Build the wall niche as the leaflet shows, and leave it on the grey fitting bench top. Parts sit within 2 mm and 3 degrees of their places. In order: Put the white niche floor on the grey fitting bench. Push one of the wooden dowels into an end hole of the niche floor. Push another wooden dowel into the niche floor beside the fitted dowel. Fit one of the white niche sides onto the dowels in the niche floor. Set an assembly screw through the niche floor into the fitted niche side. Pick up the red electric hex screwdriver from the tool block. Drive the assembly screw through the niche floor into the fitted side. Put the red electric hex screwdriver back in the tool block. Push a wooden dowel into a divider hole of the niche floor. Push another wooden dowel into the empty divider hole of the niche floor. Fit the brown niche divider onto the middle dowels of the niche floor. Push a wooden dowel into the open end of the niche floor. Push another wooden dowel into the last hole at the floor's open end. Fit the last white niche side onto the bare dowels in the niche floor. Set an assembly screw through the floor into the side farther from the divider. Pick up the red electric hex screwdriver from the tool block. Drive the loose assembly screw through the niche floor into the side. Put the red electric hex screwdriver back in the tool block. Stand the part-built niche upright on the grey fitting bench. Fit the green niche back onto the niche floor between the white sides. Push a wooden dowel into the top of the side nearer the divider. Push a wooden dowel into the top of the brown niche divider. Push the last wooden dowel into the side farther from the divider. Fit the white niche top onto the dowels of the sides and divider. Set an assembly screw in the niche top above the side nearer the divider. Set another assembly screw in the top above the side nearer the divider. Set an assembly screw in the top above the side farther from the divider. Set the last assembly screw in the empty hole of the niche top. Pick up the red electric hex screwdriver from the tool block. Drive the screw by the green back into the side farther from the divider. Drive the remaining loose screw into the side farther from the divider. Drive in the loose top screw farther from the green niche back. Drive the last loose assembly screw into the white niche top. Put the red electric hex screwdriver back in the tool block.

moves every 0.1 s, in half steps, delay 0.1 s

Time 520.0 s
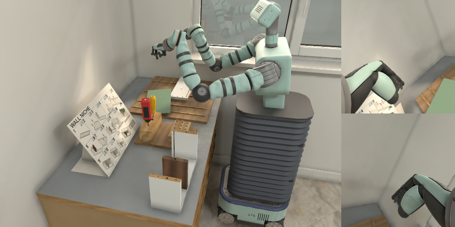C531 R495629678444580523468453582000t518537567i515539604m505537563e566666671 L476629608483593533590528466000t518463567i514460605m505463563e531648542

R501458463502500507500 L499456463
R502472478 L502470478
R503484490i500501500 L503482490
R502494499499500502500
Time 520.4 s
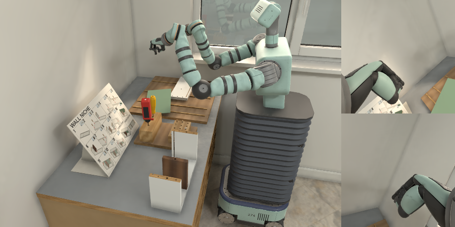C531 R495620669441577525470451582000t518537567i515539604m505537563e563659664 L475620599484593533590528466000t518463567i514460605m505463563e530642538

hold
hold
Ri500501500
hold
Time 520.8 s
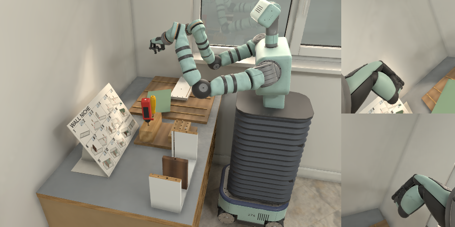C531 R495620669440576525471451582000t518537567i515538604m505537563e563659664 L475619599483593533590528466000t518463567i514460605m505463563e530642538

R505498503i500501500 L503498503
R505498505i500501500 L505498505
hold
Ri500501500
hold
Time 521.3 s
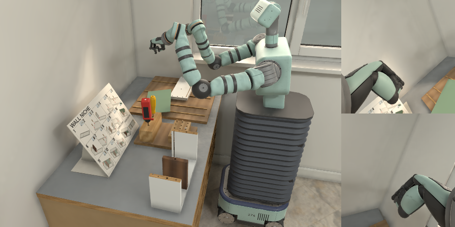C531 R495620669440576525471451582000t517537567i515537604m505537563e563659664 L475619600483593533590528466000t518463567i514460605m505463563e530642538

Ri500501500
Rt500500501i499506502
Rt500500511i498517504m500500508
Rt498487530i500530504m499507525
Rt496464535i502540501m499530539
Rt496455524i504534499m500551533
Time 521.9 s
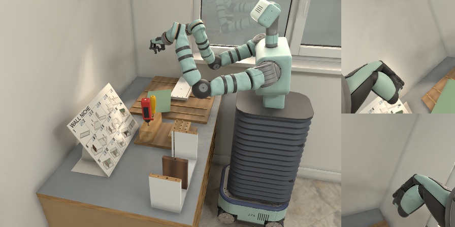C531 R495620669440576525470451582000t517536580i514550607m505537572e563659664 L475619600483593533590528466000t518463567i514460605m505463563e530642538

Rt497465509i505527496m501541517
Rt499482499m501527503
Rt500492499m501511500
Rt500497499
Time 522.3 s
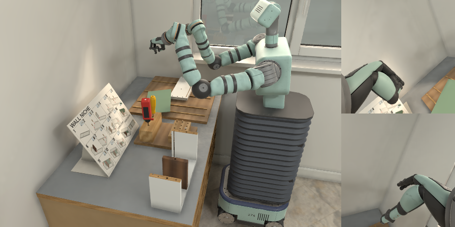C531 R495620669440576525470451582080t513492604i519586605m505584605e563659664 L475619600483593533590528466000t518463567i514460605m505463563e530642538

hold
hold
R502492492503498505500e500498515
R497486479510494511500e500496523
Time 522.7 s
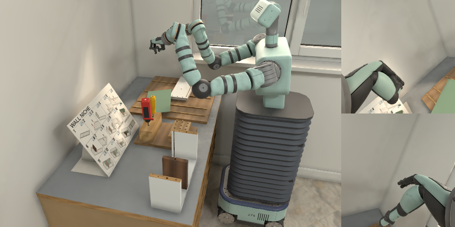C531 R495620669440576525470451582081t513490603i519589604m505590606e563659664 L475619600483593533590528466000t518463567i514460605m505463563e530642538

R492484461516490519500e499496527
R488486443521484524500e499496535
R486496426526478526500e501494544
R484518413531470525500e503494550
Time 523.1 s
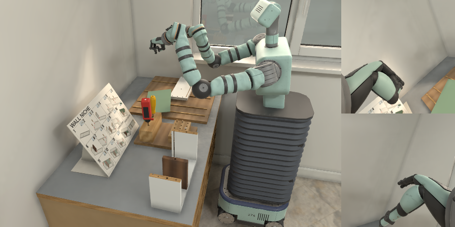C531 R493617661429565528472438573081t513490603i520589604m505590606e562659670 L475620600483593533590528466000t518463567i514460605m505463563e530642538

R483548407532464521500e506494555
R487584410534458513500e508494562
R493620424532456502500e512492565
R500654444529456491500e516492566
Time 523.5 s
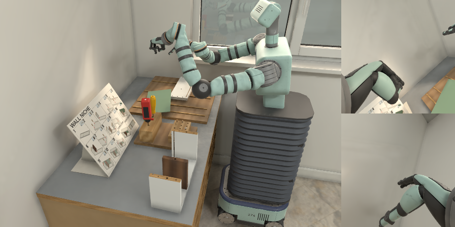C531 R488627640414546522468418547081t513490603i520589604m505590606e564657681 L475619599483593533590528466000t518463567i514460605m505463563e530642538

R510674470525458482500e520490565
R521682499523464475500e521488563
R533678523519472468500e522486558
R537660539513480466500e520488549
